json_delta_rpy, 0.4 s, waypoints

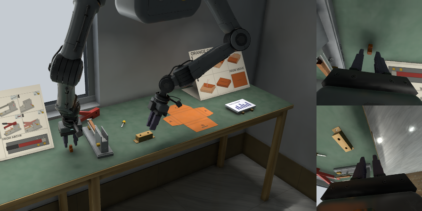R -1 7 133, 10 32 -94, -97 24 -2, 22. L 209 305 44, 24 -6 -97, 24 97 0, 33. Base. Camera -1145 941 970, 68 -58 -45, -63 -77 4

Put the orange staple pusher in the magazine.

{"right": {"position": {"x": -0.2, "y": 0.5, "z": 0.0}}, "left": {"position": {"x": -0.5, "y": 0.9, "z": -12.0}, "rotation": {"roll": 0.0, "pitch": -0.1, "yaw": 0.0}}, "base": {"forward": 0.0, "left": 0.1, "turn_left": 0.0}}
